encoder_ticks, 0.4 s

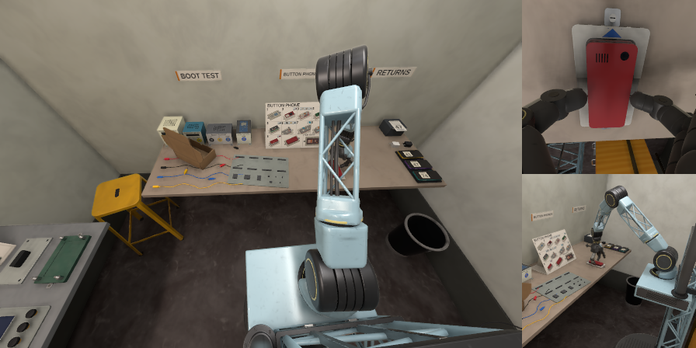R joints 4 48 -30 102 26 38 47, 651 -318 834, -5 -9 -99, -5 -99 9, 52, tips 0 -39 162, 30 112 167, 0 37 165, -30 111 167. Torso joints 494. Camera 15 196 1639, 61 -6 -79, -9 -100 0
2094,2593,1711,3207,2343,2476,2580,52,0,-39,162,30,112,167,0,37,165,-30,111,167,494

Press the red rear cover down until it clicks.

2096,2595,1712,3205,2344,2476,2579,32,0,-27,157,30,125,157,0,26,160,-30,125,157,494
